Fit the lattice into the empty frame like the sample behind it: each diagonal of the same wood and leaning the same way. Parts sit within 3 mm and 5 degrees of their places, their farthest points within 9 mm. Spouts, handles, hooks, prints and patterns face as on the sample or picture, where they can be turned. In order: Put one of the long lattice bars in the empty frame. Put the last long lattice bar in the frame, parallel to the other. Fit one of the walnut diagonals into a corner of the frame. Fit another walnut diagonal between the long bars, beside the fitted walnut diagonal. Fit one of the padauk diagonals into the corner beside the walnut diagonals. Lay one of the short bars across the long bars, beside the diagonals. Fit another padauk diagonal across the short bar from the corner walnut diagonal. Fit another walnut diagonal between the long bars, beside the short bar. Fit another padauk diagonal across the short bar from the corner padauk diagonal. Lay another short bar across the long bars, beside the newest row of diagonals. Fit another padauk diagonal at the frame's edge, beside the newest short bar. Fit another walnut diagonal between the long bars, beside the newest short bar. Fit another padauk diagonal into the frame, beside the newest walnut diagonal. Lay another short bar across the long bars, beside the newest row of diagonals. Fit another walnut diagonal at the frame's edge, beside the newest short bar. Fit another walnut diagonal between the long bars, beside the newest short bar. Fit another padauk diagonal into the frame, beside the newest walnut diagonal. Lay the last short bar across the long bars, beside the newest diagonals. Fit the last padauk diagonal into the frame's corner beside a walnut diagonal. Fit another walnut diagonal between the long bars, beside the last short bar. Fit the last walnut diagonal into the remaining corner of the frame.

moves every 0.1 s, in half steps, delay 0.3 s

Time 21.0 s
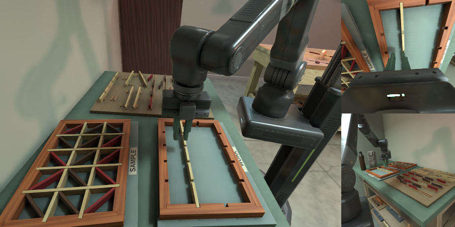C532 R513576347500600500600500506016e577462385

R440500582500502500500
R442500582
R442498582
R440498582
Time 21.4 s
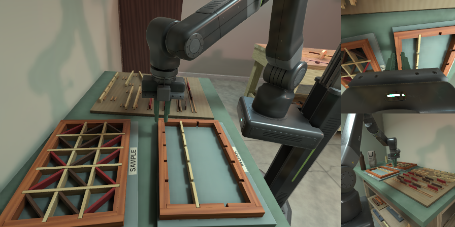C532 R500575365500600500600500505016e570463393

R440500582500502502500
R442498582
R442498582
R440498582
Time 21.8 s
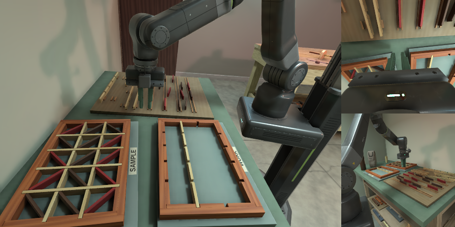C532 R486575383501600500600499504016e561466400

R440498582502502500500
R442498582
R441498580
R441498580
